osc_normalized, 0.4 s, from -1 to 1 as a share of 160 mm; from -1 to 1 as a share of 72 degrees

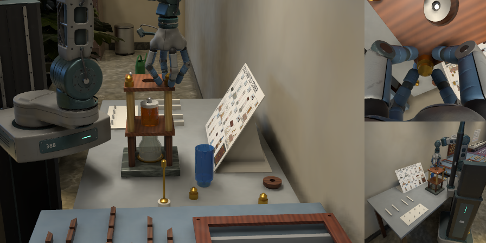R 227 355 1038, 0 0 -100, 33 95 0, 38, tips 0 -28 158, 28 0 158, 0 29 157, -28 0 158. Base. Camera 1445 -501 1459, -75 56 -35, 60 80 0

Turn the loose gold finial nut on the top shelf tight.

[0.000, -0.002, 0.001, 0.000, 0.001, 0.650, 0.52, 0.000, 0.000, 0.000, 0.000, 0.000, 0.000, 0.000, 0.000, 0.000, 0.000, 0.000, 0.000, 0.000, 0.000, 0.000]
